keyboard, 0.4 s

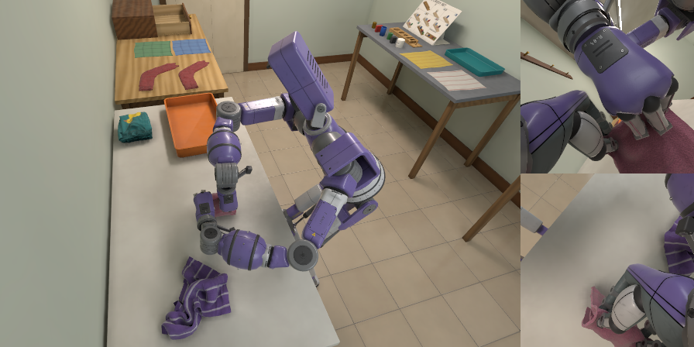R -77 916 766, -21 68 70, 20 73 -65, 2, tips 14 31 125, 21 48 125, 6 48 126, -13 47 122. L -160 908 748, -21 67 71, 19 74 -65, 3, tips 18 -34 124, 22 -52 126, 9 -53 127, -13 -47 122. Base. Camera 1034, 4 71 70, 100 -5 0

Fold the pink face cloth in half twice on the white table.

R> a11 r18 w36 i5 j2 x2 L> a10 r19 w36 i5 j1 x3
